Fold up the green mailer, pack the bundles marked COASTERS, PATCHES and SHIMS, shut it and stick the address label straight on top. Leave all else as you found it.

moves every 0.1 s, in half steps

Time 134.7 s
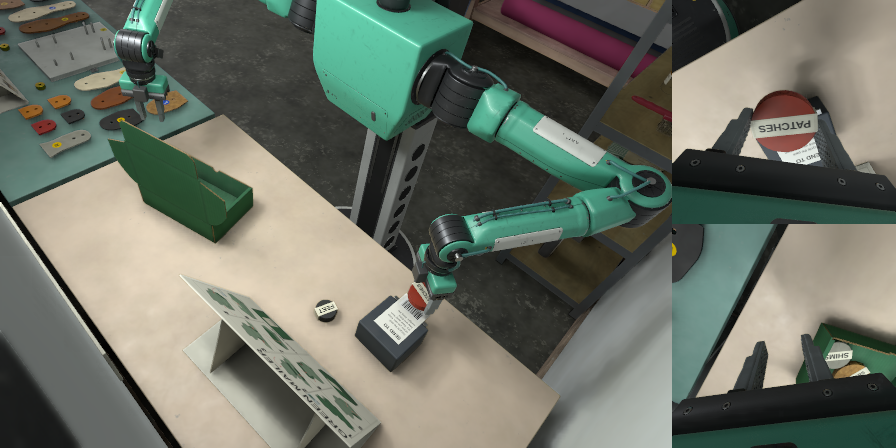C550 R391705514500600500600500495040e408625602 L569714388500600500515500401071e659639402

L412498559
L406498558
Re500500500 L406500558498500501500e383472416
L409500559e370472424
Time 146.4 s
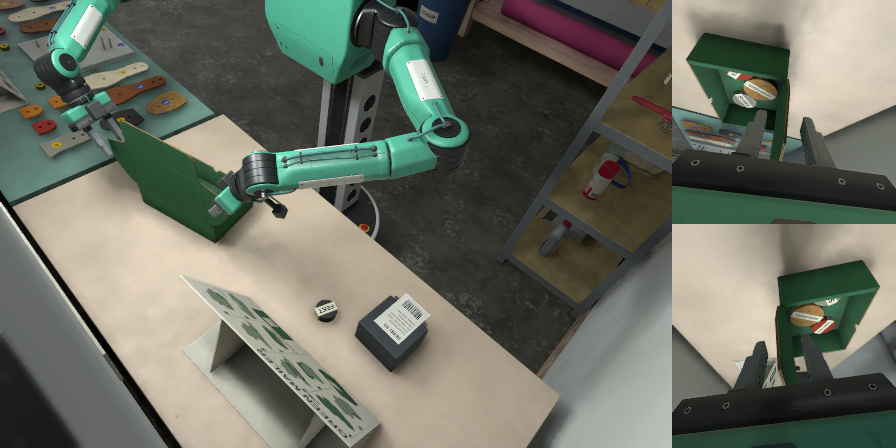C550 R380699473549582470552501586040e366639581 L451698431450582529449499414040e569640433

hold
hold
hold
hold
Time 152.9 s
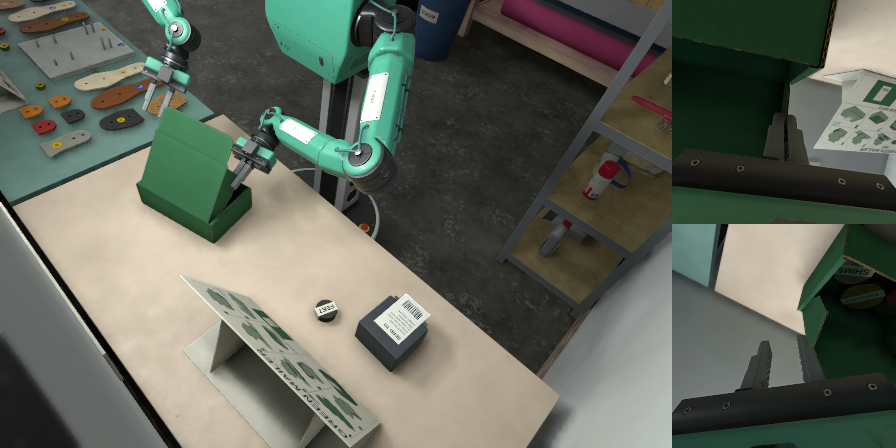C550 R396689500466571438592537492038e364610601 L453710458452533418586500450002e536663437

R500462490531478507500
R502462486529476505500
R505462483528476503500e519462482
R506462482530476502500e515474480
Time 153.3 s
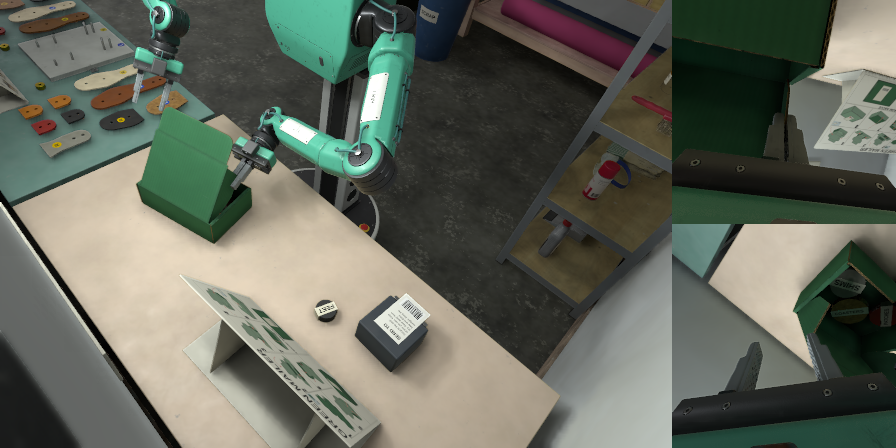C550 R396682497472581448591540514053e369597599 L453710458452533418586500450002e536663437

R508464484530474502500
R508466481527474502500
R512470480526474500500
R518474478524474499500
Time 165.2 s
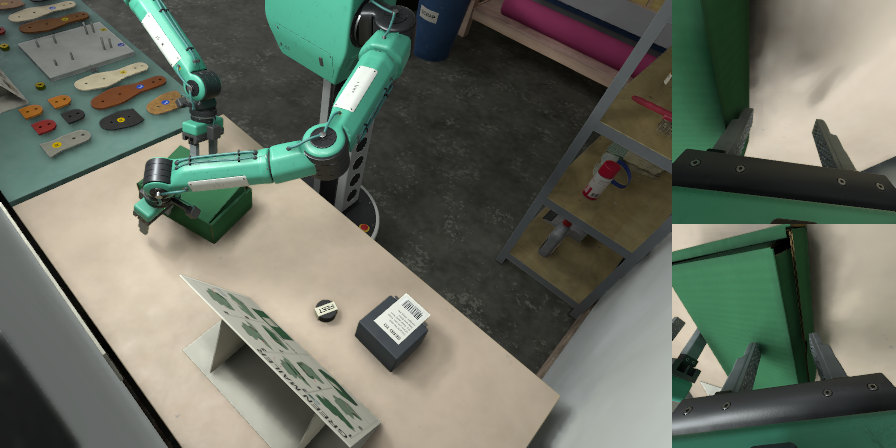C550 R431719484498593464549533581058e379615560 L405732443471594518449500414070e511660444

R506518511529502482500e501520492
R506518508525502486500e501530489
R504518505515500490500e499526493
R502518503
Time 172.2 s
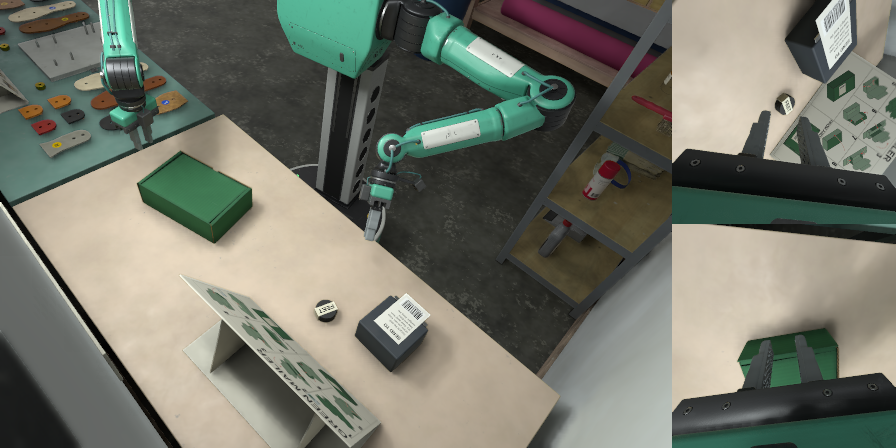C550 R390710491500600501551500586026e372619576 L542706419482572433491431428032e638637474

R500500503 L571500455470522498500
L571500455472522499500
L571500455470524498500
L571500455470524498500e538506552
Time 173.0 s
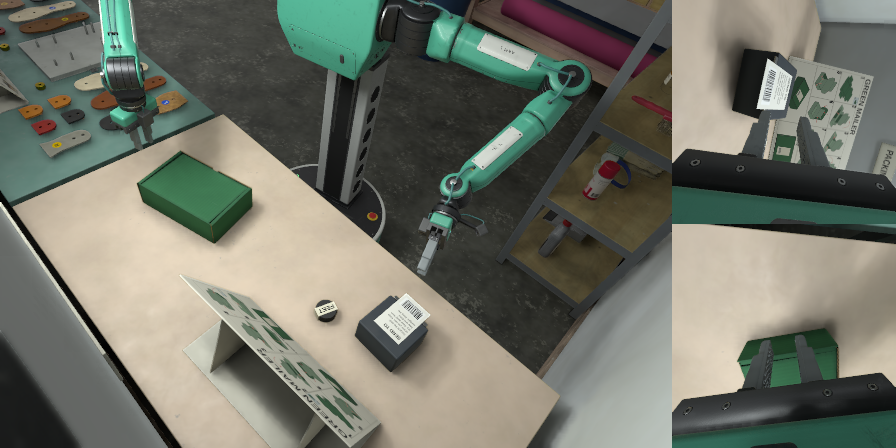C550 R390710492500600501551500586026e372620576 L572710399459541419472409469032e655638495

L510528480
hold
L500496503499500498500
hold
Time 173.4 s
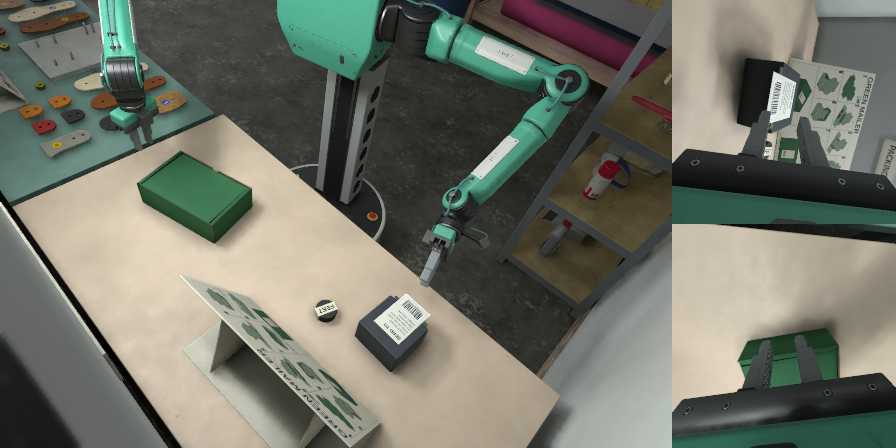C550 R390710491500600501551500586026e372620576 L573714396457539419470409472032e653639492

hold
hold
hold
hold
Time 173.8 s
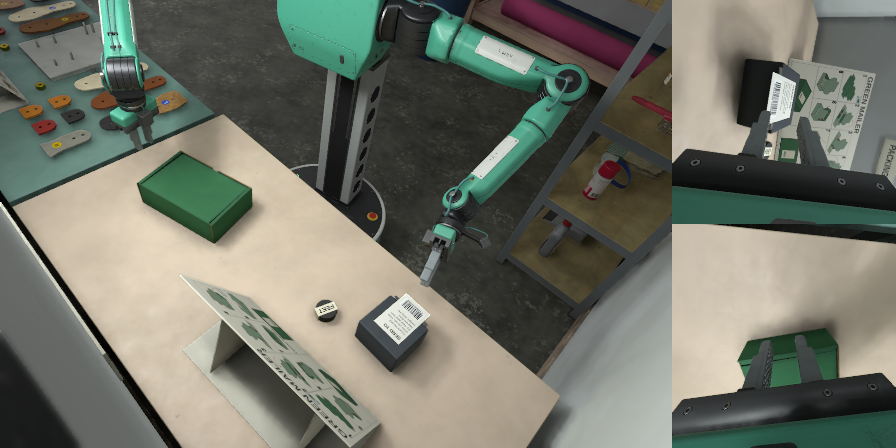C550 R390710491500600501551500586026e372620576 L573714396457539419470409472032e653639492

R497500502 L498496504
hold
hold
R500498503
hold
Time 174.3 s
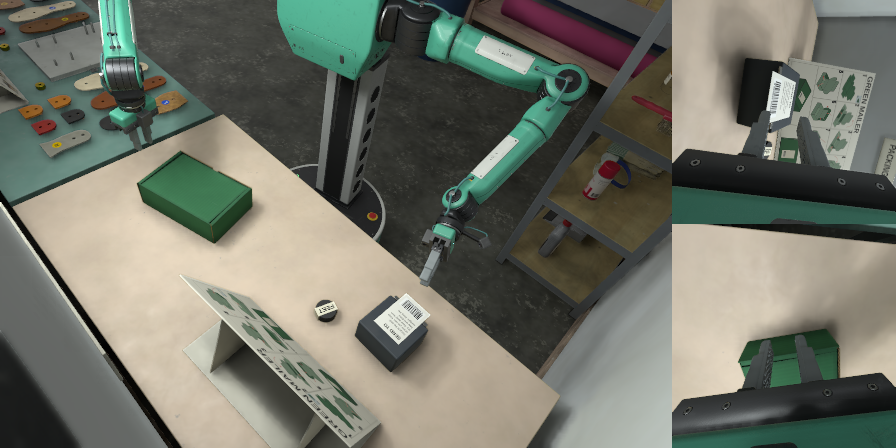C550 R389710491500600501551500586026e372620576 L573714396457539419470409472032e653639492

L498510491
L498532471
L492540461e461508447
L487532464e463508453
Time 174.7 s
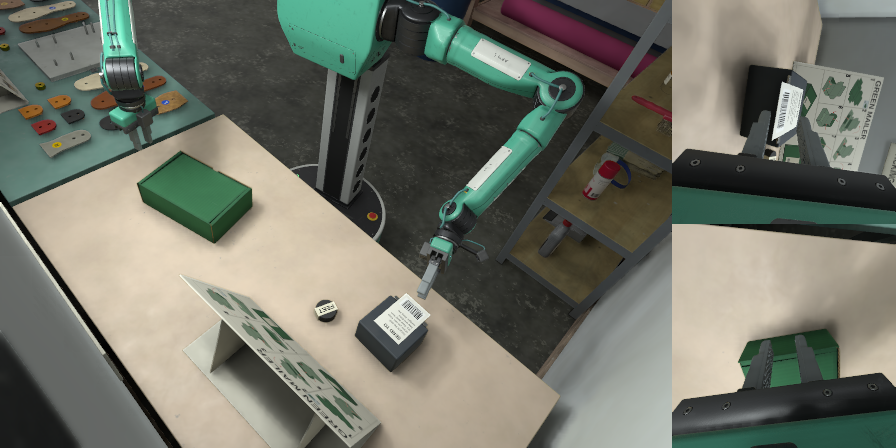C550 R389710491500600501551500586026e372620576 L572719390457539419470409472032e648640486

L482514471e470510465
L480502480e477504470
L482494486500500500496e481502479
L489484493
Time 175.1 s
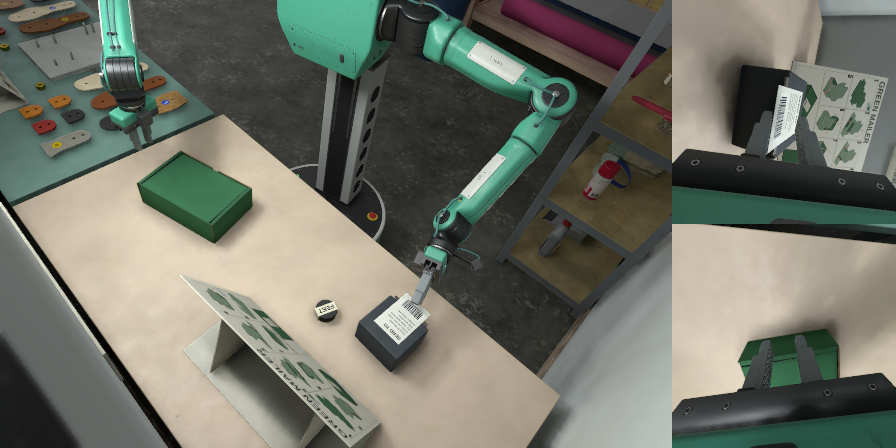C550 R389710491500600501551500586026e372620576 L568721385457539419470409472028e644641480

R500498503 L498488501
hold
hold
L498496504498500501484
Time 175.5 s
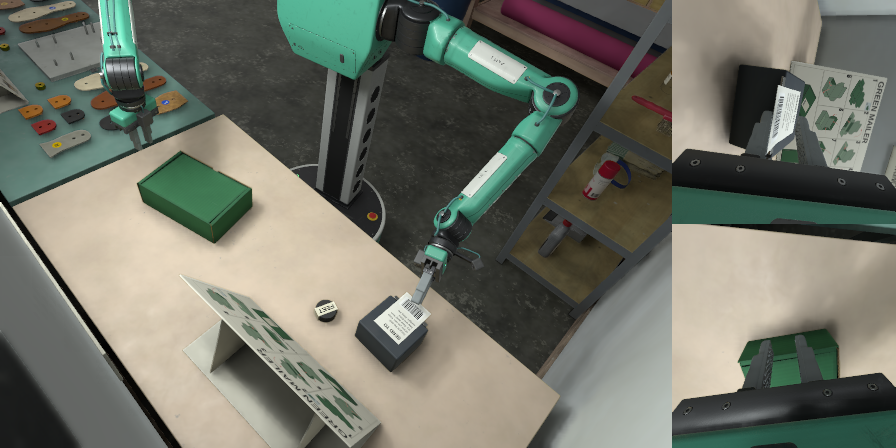C550 R390710491500600501551500586026e372620576 L568720385457539419470409472028e644640481

hold
hold
hold
L500498503500500500488
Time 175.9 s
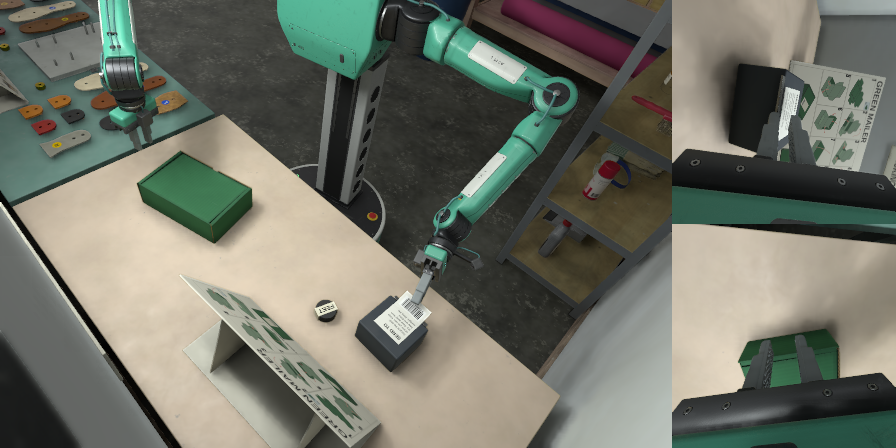C550 R389710491500600501551500586026e372620576 L568720385456538419470408473012e644641481

hold
hold
L500496500500500500500
hold
hold
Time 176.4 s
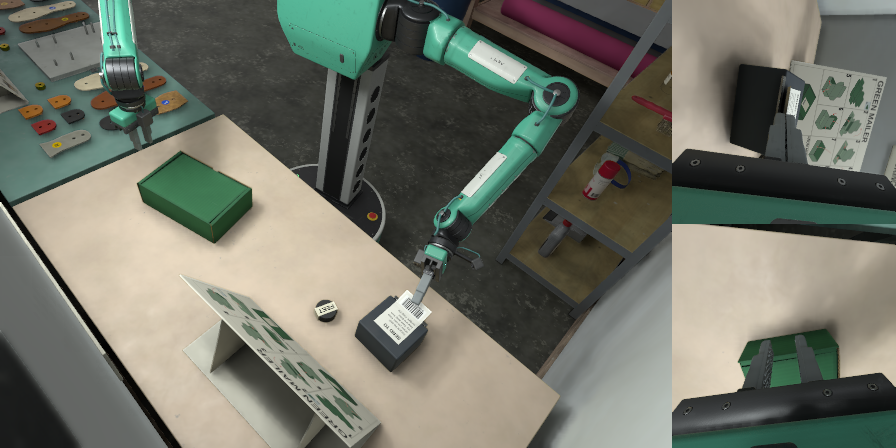C550 R389710491500600501551500586026e372620576 L568720385456539419470409473000e644640481

L496472498
L495446497
L495426497
L496416501
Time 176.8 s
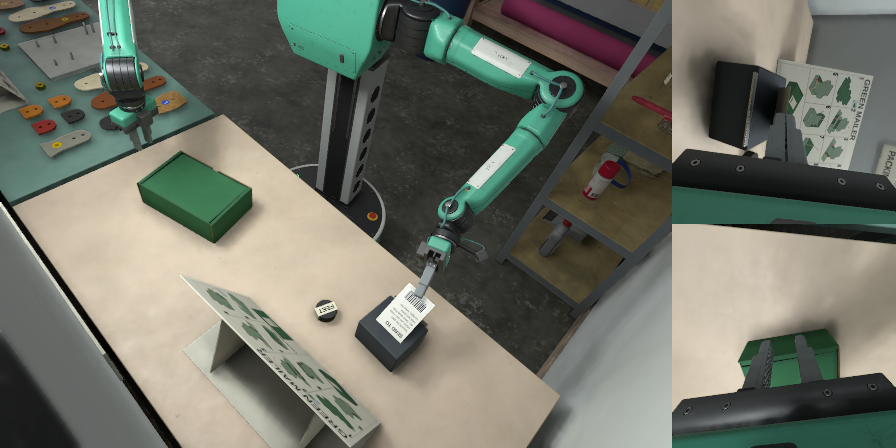C550 R389710491500600501551500586026e372620576 L568711384456539419470409473000e647639484

L492410506500498500500
L480416516
L456440532502498499500
L436466542503496498500
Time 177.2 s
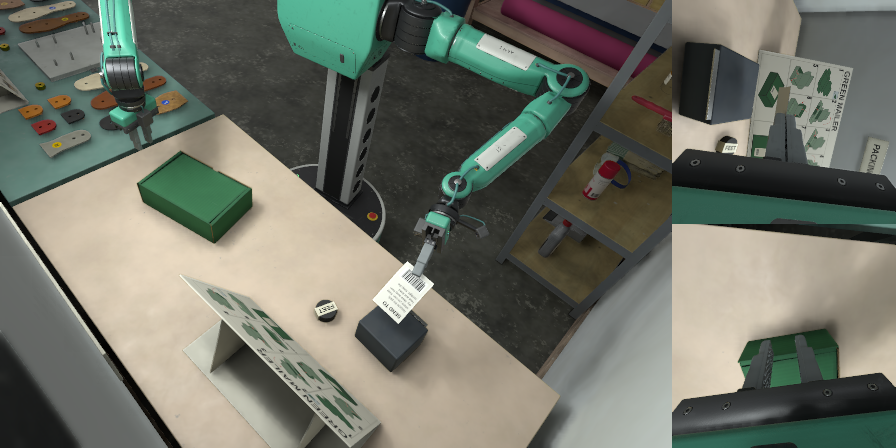C550 R389710491500600501551500586026e372620576 L561693389458539418470409472000e651637489

L418486551502496499500
L410496557500496497500
L410500560500496497500e457498445
L410500560502494499500e449494438
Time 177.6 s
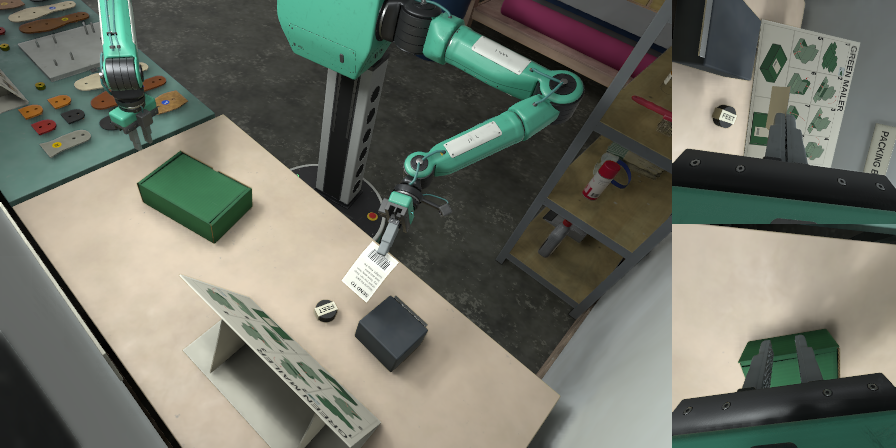C550 R389710491500600501551500586026e372620576 L542693400462541417470410470000e644637481

L410500560502494499500e438494434
L407500560502494499500
L409500559502496499500
L410500560503496498500
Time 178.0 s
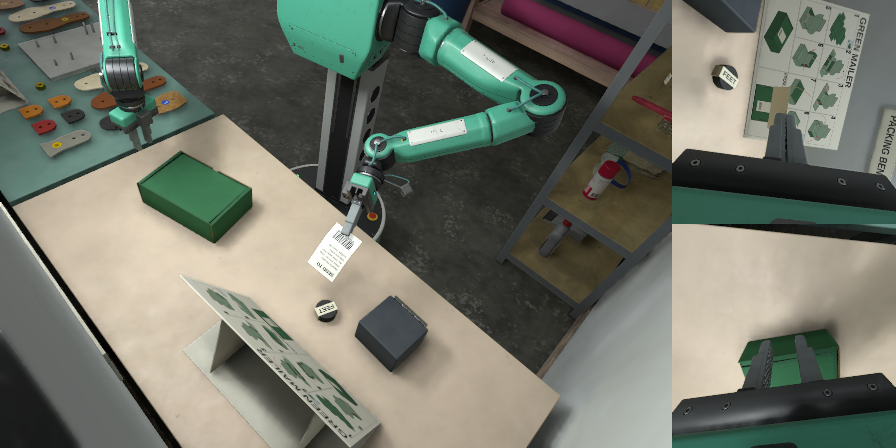C550 R389710491500600501551500586026e372620576 L522693413465542416470410467000e630637467

L408500562503494498500e399502432
L407498560502494499500e388502435
L407500560502496499500e384504443
L410500560502496499500e379512452
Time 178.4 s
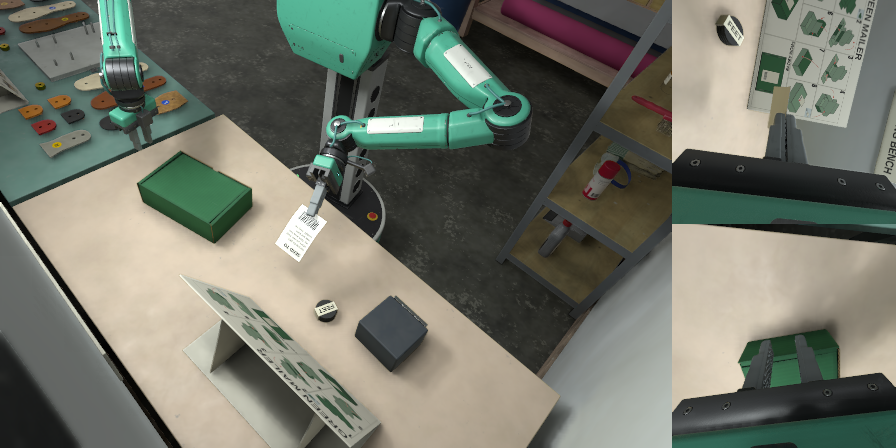C550 R389710491500600501551500586026e372620576 L505694424469544416471411464000e607638454

L410498560502494499500e374512459
L410500560500494497500e370516467
L407498560502496499500e366512478
L410500560502496499500
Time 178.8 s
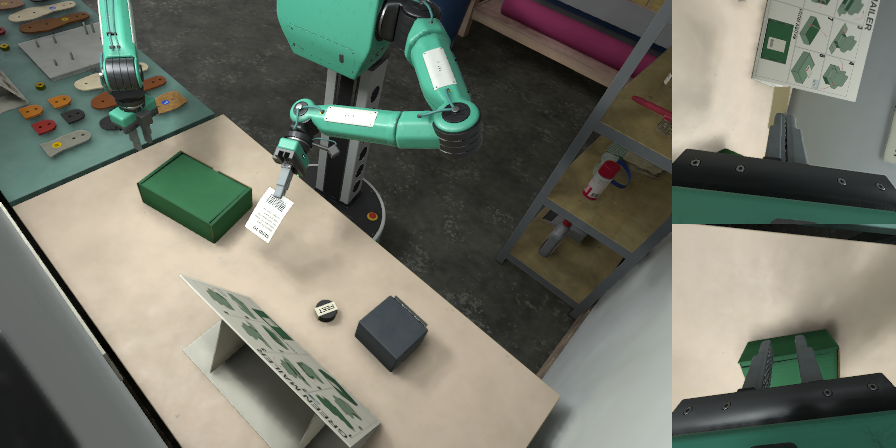C550 R389710491500600501551500586026e372620576 L482694438473546415471412462000e580640447

L412498559502494499500
L410500560502494499500
L412500559502496499500e379516514
L410500560502496499500e378512522
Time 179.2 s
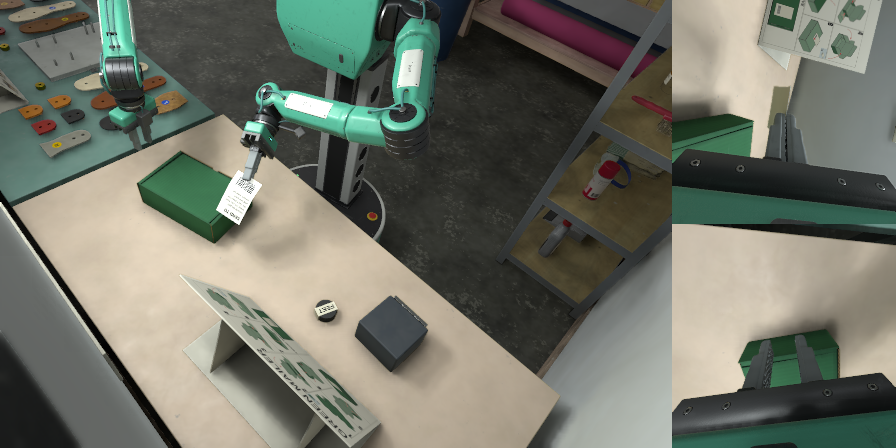C550 R389710491500600500551500586026e372620576 L463694451477547415471413459000e553645448

L412500559502496499500
L410500560502494499500
L412498559502494499500
L412500559502496499500e402516546
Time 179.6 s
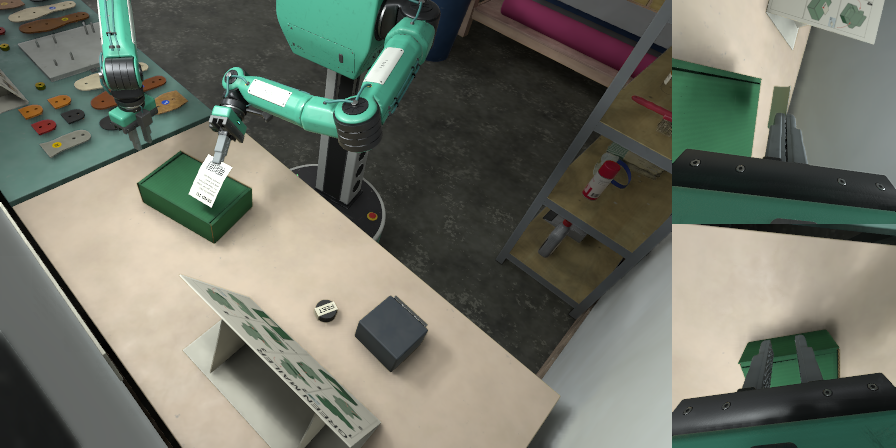C550 R389710492500600500551500586026e372620576 L443695464482549415472414457000e528649456

L413500558502496499500e402512554
L415504557502496499500e406510558
L432524546503496500500
L453540531
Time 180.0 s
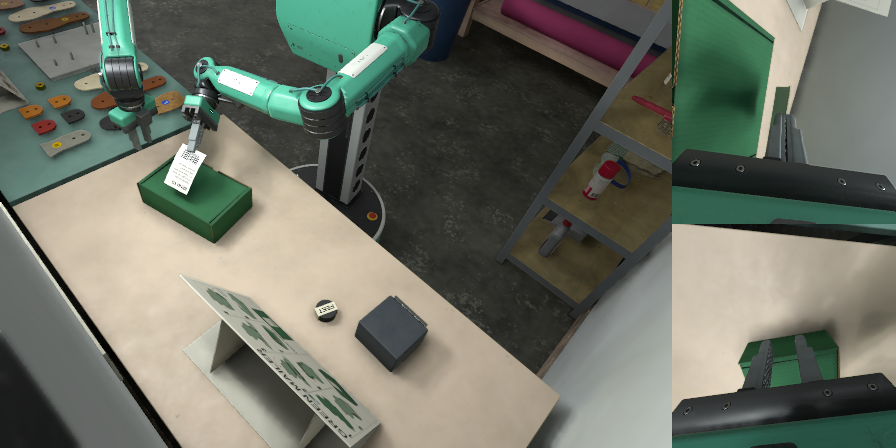C550 R389710492500600500551500586026e372620577 L425699475485550415473415455000e509652468

L480530516
hold
hold
hold
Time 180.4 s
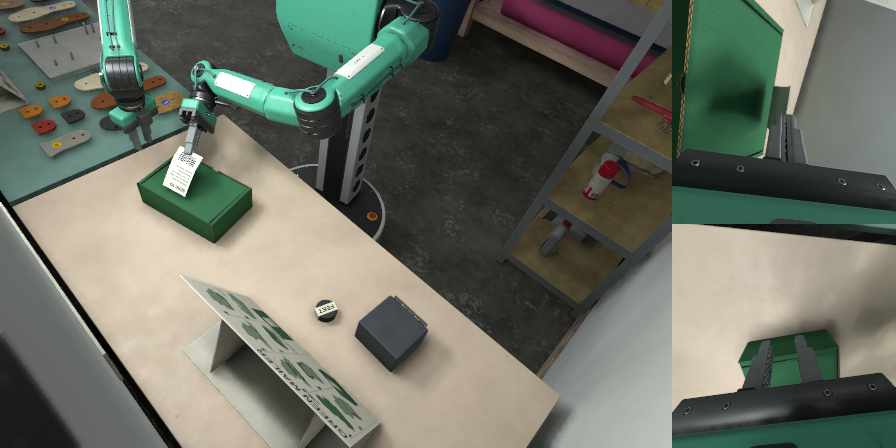C550 R389710491500600500551500586026e372620576 L424701476485550415473415455000e506655471

hold
hold
L504498499
L506498498
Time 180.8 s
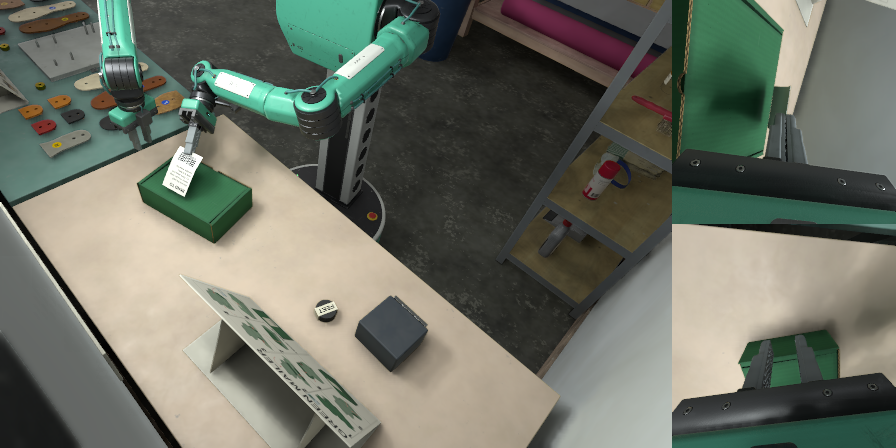C550 R389710492500600500551500586026e372620576 L424702476485550415473415455000e506655471

hold
hold
L504498502
hold
R509496493 L504506502
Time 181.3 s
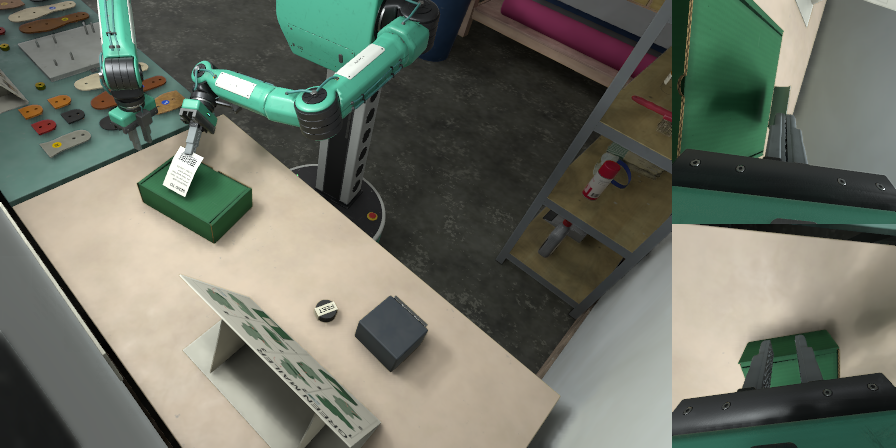C550 R389710492500600500551500586026e372620576 L424702476485550415473415455000e507655471

R525494473 L507520502500502500500
R538492458 L508530501501504502500
R543490451498502501500e526498446 L508526501
R541492452 L508522507
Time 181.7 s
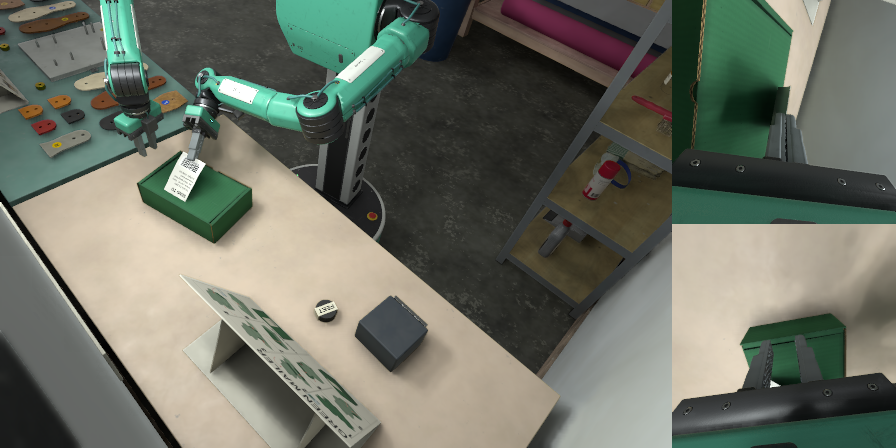C550 R396709484500600500552500586026e376620568 L425707476483551415473415455000e508658470

R542494457 L510522515
R544500463 L511524517
R547504466 L510526515
R551508468e530510454 L510528513
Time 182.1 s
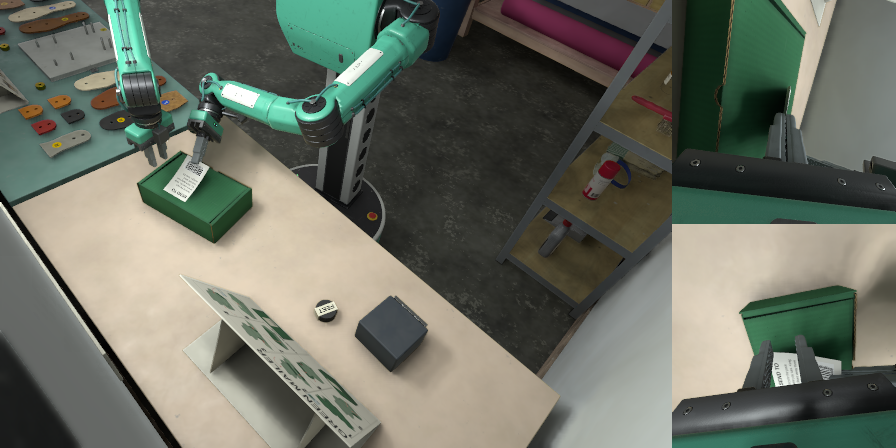C550 R405709475500600500552500585026e381621559 L427713479483551415472415455000e508662472

R555512472e530510457 L509528508
R554516478e528514461 L507524505
R551522481e527516463 L504522505
R542532485 L502516503
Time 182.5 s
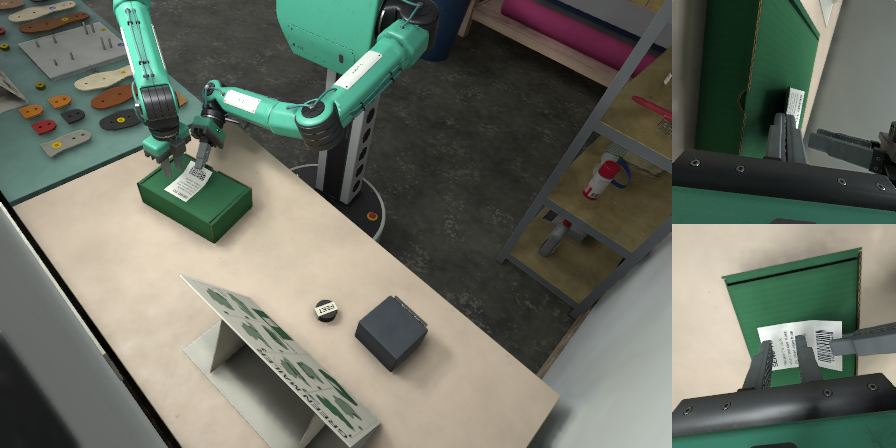C550 R416713469500600500552500585026e387623551 L428719480483551415473415455000e508665473

R527544492
R512548499
R503540500
R501524502 L503496500500500500510
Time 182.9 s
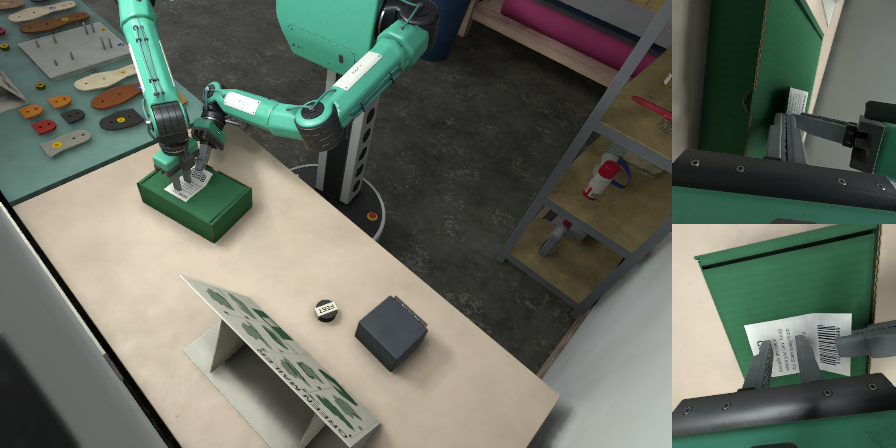C550 R419722468500600500552500585026e389629547 L428720480483551415473415455000e508666473

R504514502 L503496500500500500509
hold
hold
hold
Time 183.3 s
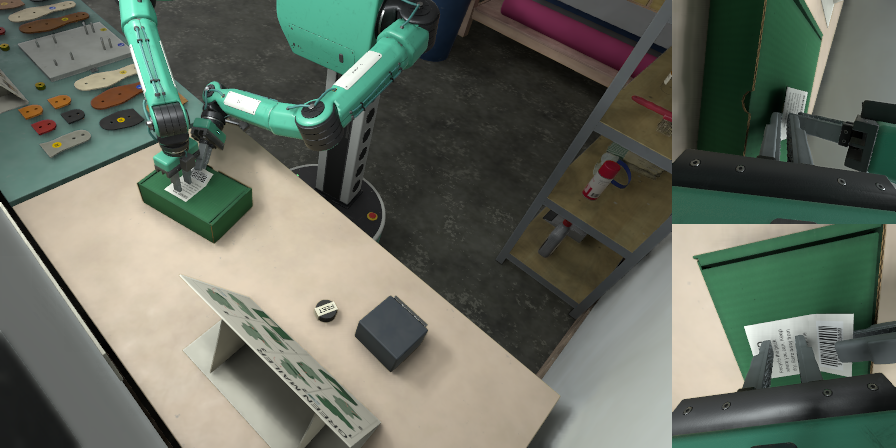C550 R419723468500600499552501585026e389629547 L428719480483551415472415455008e508666473

hold
hold
L502500499
hold
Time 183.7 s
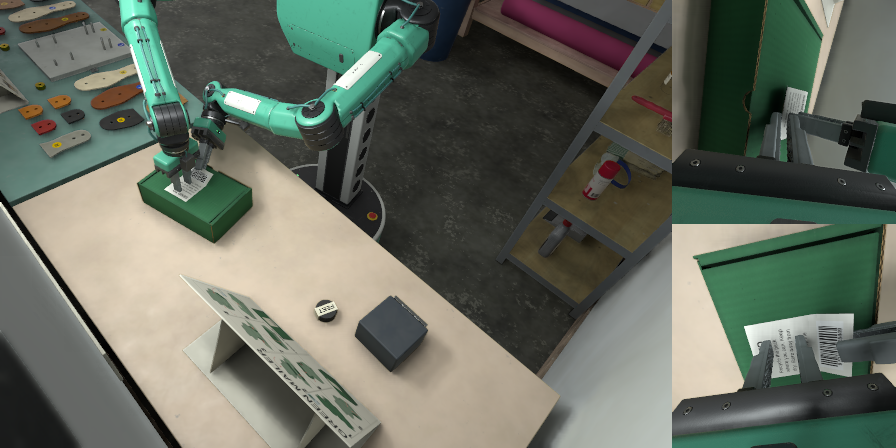C550 R419723468500600499552501585026e389629547 L428719480483551415472415455008e508666473

L502500499
L502500499
L502500499
hold
hold
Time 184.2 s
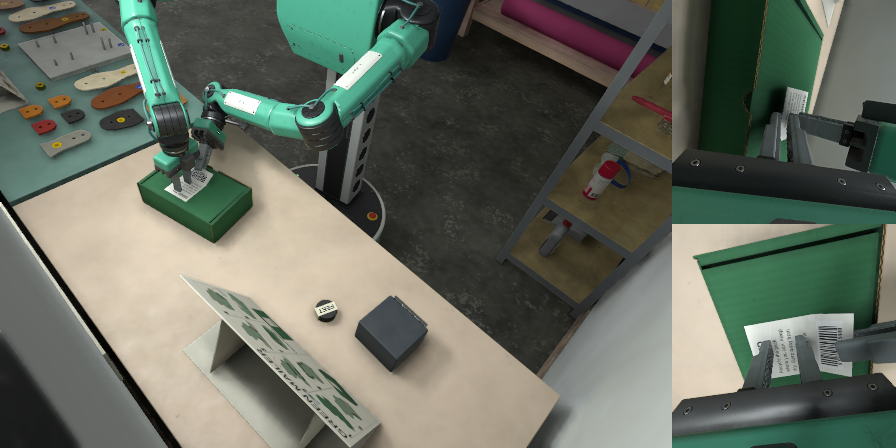C550 R419723468500600499552501585026e389629547 L428720480483551415472415455008e508666473

L505488516
L510476533e491490505
L527462532e499484496
L545454518e515480480
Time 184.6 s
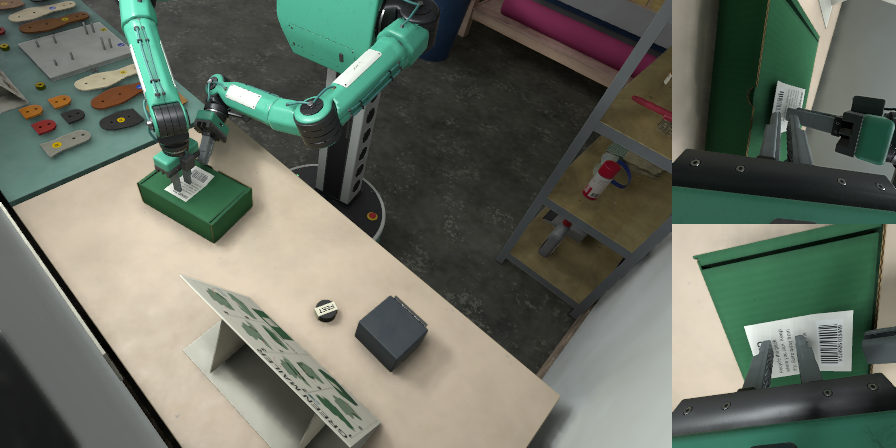C550 R419723468500600499552501585026e389629547 L429716485483551416472415455008e507664473

L563454493e537478463
R503508500 L575458472500500500540e554476452
R503496500 L580462453500500500540e569472446
R505484506 L581466444500498500540e578472447
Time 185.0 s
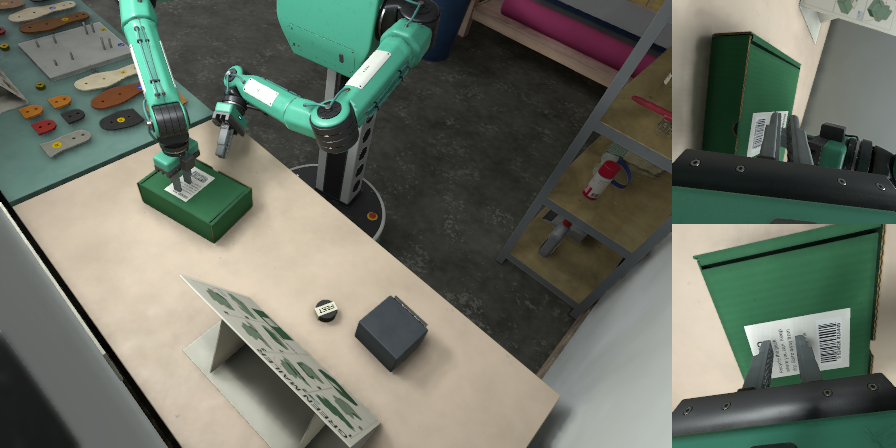C550 R419723468500600500552501585026e389629547 L445706481483551416472415455008e518659463

R522480534e491478512 L582466443500498500540e583470450
R536488558e486476518 L582468449499500498540
R526508546 L580468450499500498540
R510526520 L575472449500498500537
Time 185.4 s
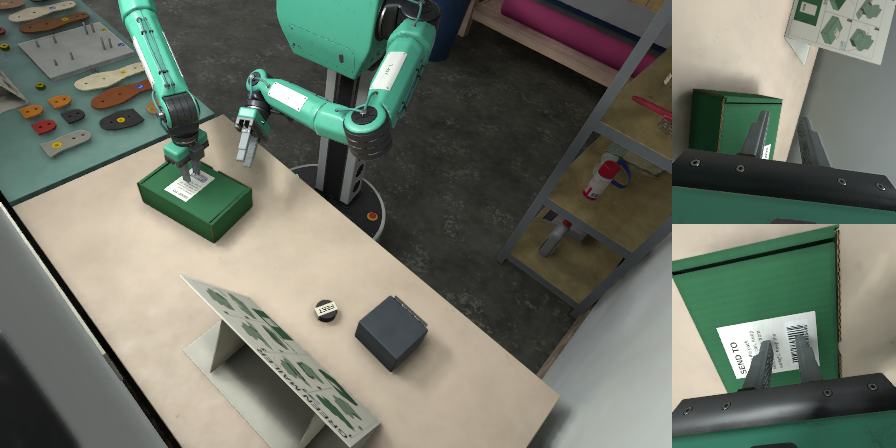C550 R424721476500600499552501585026e386625551 L462699469483551415472415455044e537652453

R502524503 L547484466
hold
L500500500
R500510500
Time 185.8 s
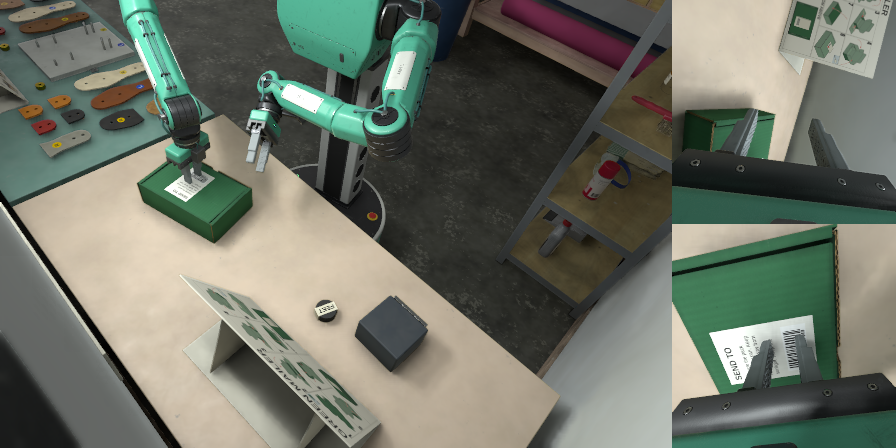C550 R424723476500600499552501585026e386626551 L468697465483551416473415454060e544650451

hold
hold
R497474502502500499534 L500498500
R491442507
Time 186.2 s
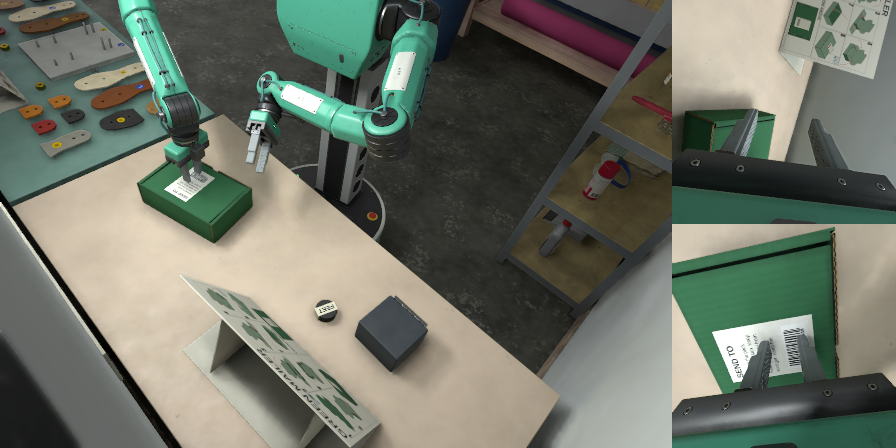C550 R424722476500600500552500585031e386626551 L468697464484551416472415454060e544650451

R472428522e480460533
R452438540e471464548
R440448547e466470560
R436452548
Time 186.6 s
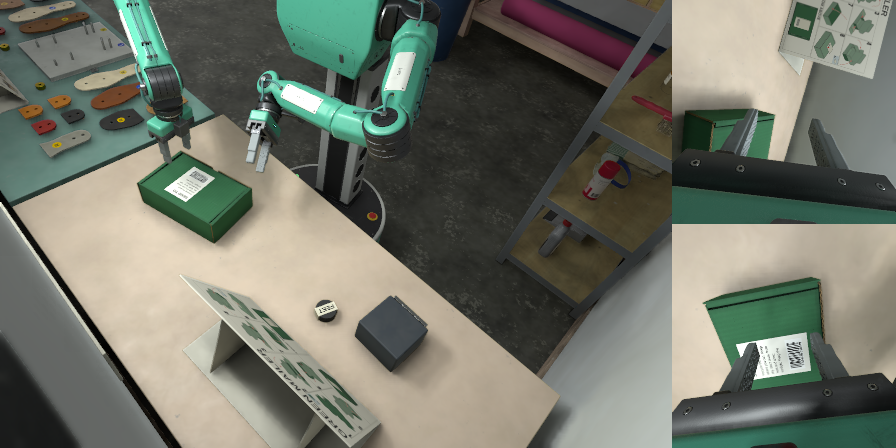C550 R413707484500600500552500585060e380617562 L468697465483551415473415454060e544650451

R436454548
R437454547
R439454548e475482563
R443456544e480482559
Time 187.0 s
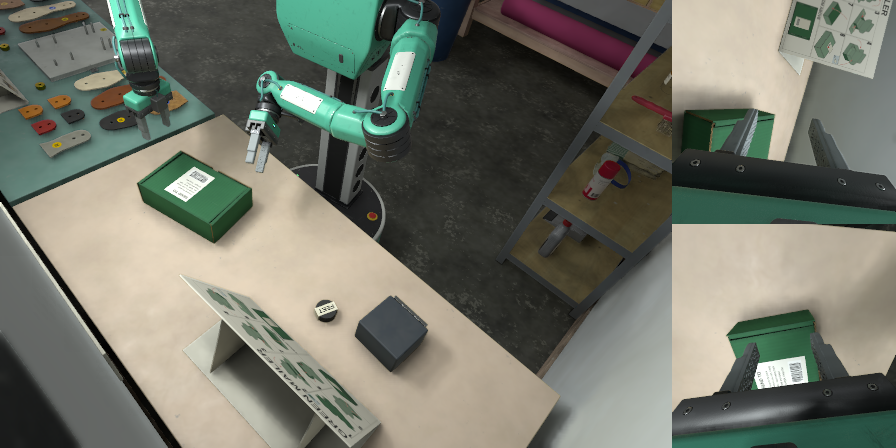C550 R400699493500600500552500585060e373613578 L468697464484551415472415454060e544650451

R465472527
hold
R502498499
hold
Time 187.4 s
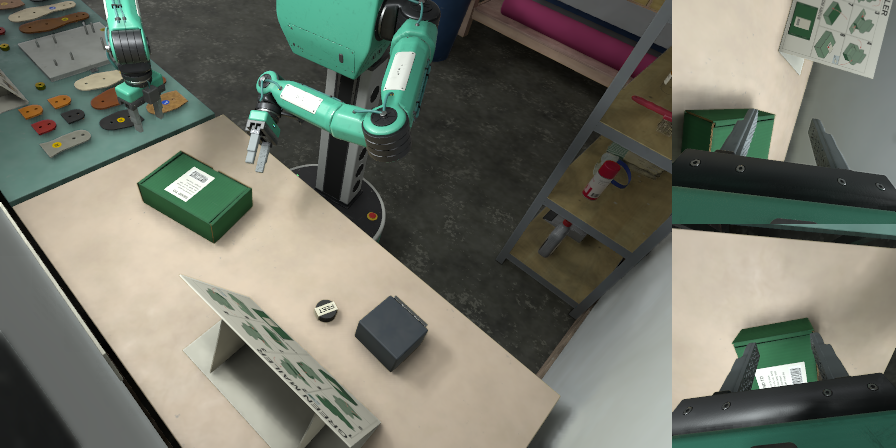C550 R395695496500600500552500585060e371612582 L468697464484551416472415454060e544650451

R504498502
hold
hold
hold
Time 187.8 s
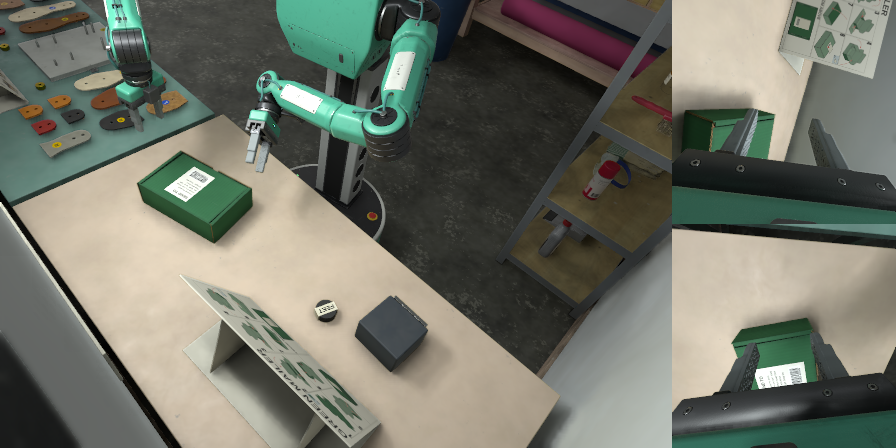C550 R395695497500600500552500585060e371612582 L468697465484551415472415454060e544650451

hold
hold
hold
hold
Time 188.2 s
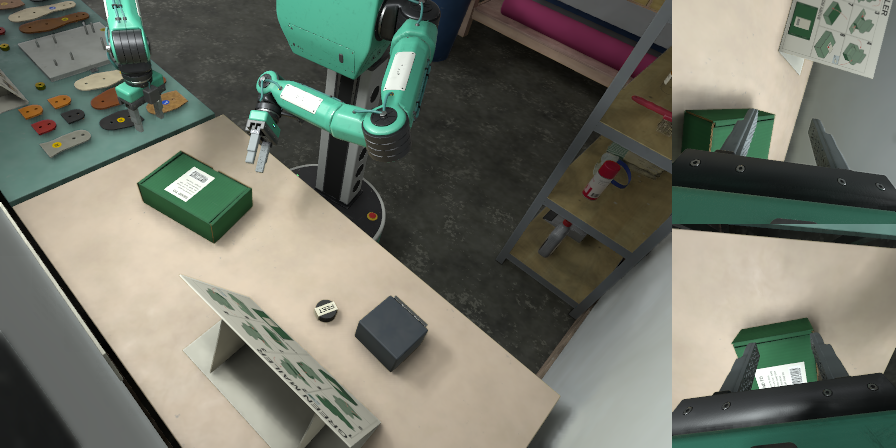C550 R395695497500600500552500585060e371612582 L468697464484551415472415454060e544650451

hold
hold
hold
hold
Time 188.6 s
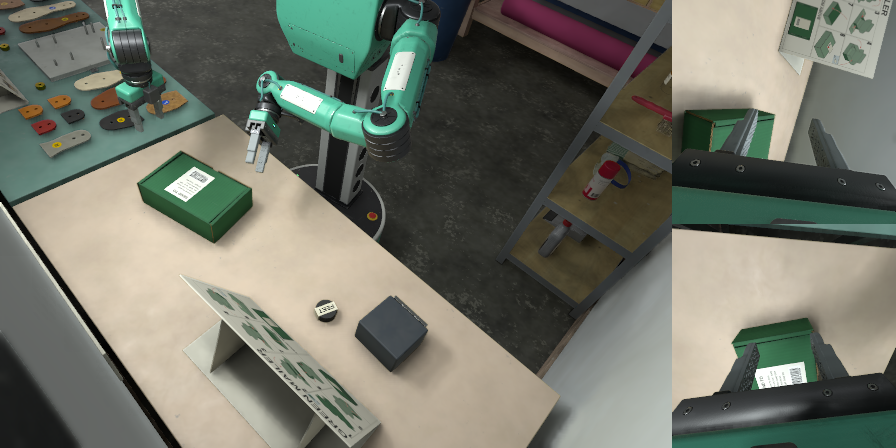C550 R395695497500600500552500585060e371612582 L468697464484551415472415454060e544650451

done
